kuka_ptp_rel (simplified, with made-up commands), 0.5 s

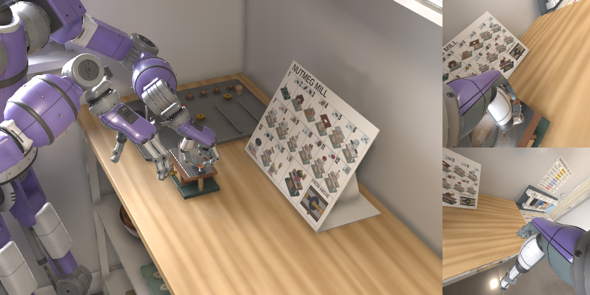R joints 89 50 -61 124 -122 95 -116, 457 -155 315, 0 0 -100, 100 0 0, 96, tips 15 -12 123, 21 106 124, 4 106 125, -13 107 122. L joints 46 48 -55 118 19 -84 73, 445 193 85, 0 0 -100, -96 -27 0, 4, tips 18 -32 107, 18 -59 108, 6 -44 65, -10 -43 58. Torso joints 516. Base. Camera 1050 -1220 1120, -31 79 -54, 93 36 0

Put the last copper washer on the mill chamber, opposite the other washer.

L: PTP_REL {A1 -0.86, A2 -0.18, A3 -0.34, A4 -0.87, A5 -0.99, A6 1.19, A7 0.24}
L: GRIP(0.6)
L: SET_thumb({thumb_x 0.5, thumb_y -1.8, thumb_z -0.9})
L: SET_ring({ring_x 0.0, ring_y 0.1, ring_z -1.0})
